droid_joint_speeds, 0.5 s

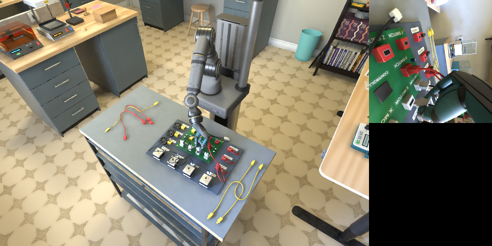R joints -14 19 6 113 82 24 -153, 503 234 919, 55 2 -83, 2 100 3, 6, tips 14 25 104, 14 50 105, 6 38 52. Torso joints 508. Base. Camera 1007 602 1758, -51 -45 -73, -62 78 -5

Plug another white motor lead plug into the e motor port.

[0.02, 0.03, 0.03, 0.03, 0.16, -0.03, -0.19, 1.00, -0.002, 0.000, 0.000, 0.000, -0.002, 0.000, 0.000, 0.000, 0.000, 0.000, 0.000, 0.000, 0.000]
